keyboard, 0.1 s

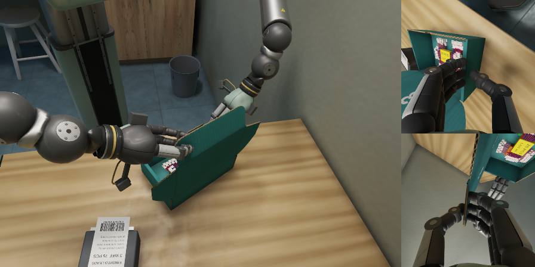R 3 455 330, 81 48 33, -55 46 70, 0, tips 0 -11 144, 23 7 147, 0 4 145, -23 2 144. L 115 630 527, -45 82 -36, 64 57 51, 6, tips 0 12 145, 23 -11 147, 0 -11 147, -23 -11 147. Base. Camera 1515, 7 77 63, 100 -9 0

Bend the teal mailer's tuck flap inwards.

R> a1 f2 k3 l3 L> x2
